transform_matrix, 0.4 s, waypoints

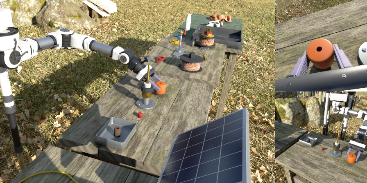R 909 171 44, 80 -28 -53, -34 -94 0, 54. Camera 865 -1024 612, -5 89 -45, 99 8 6
matrix: 0.500 -0.336 0.798 0.909 -0.179 -0.942 -0.284 0.171 0.847 -0.001 -0.531 0.044; gripper: 0.054

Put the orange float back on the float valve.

matrix: 0.530 -0.106 0.841 0.889 -0.058 -0.994 -0.089 0.133 0.846 -0.001 -0.533 0.195; gripper: 0.048
